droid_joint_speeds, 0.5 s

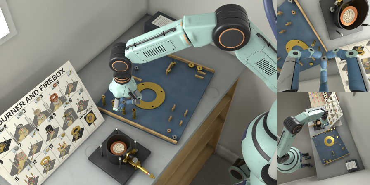R joints -32 36 80 -4 59 -7, 489 305 159, 1 -1 -100, 75 66 0, 13, tips 0 -15 131, 12 7 132, -13 7 132. Torso joints 308. Base. Camera -48 901 1229, 39 -49 -78, -79 -61 0

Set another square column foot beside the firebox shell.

[-0.45, 0.09, -0.08, -0.03, 0.02, 0.34, 1.00, 0.000, 0.000, 0.000, 0.000, 0.000, 0.000, 0.000, 0.000, 0.000, 0.000, 0.000, 0.000, 0.000]
